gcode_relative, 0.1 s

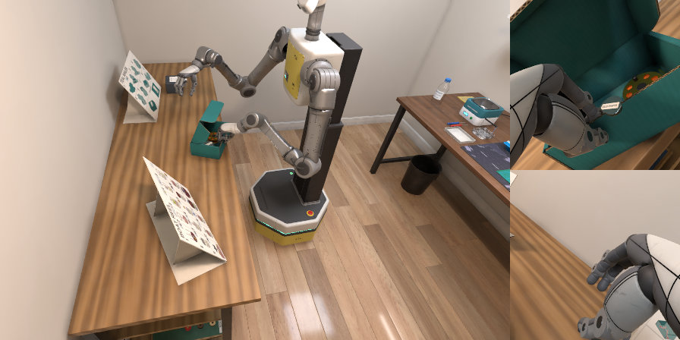R 632 -177 235, 19 34 -92, 87 38 32, 45, tips 14 20 134, 26 81 136, 7 81 135, -11 43 71. L 472 45 66, 25 -10 -96, -89 37 -27, 0, tips 17 -42 134, 25 -56 136, 6 -56 136, -11 -45 62. Base. Camera 654 1252 1022, -21 -69 -69, -97 24 6

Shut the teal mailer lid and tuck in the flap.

T1 G91 G1 X0.0 Y0.0 Z0.0 A0.0 B0.0 C0.0 S45.1
T2 G91 G1 X4.5 Y-0.6 Z0.0 A0.1 B0.1 C1.7 S0.0
